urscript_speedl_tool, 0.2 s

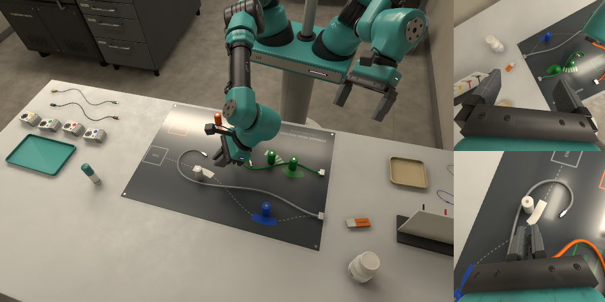R -76 727 501, -65 75 -10, -20 -5 98, 11. L 275 528 499, -42 71 -57, -59 26 76, 94. Camera 801, -6 80 59, 100 8 0

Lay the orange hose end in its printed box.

speedl(in_tool([0.189, 0.040, -0.107, -0.03, 0.29, -0.35]), a=5) # right
rq_move(254) # right
speedl(in_tool([0.000, 0.000, 0.000, 0.00, 0.00, 0.00]), a=5) # left
rq_move(0) # left
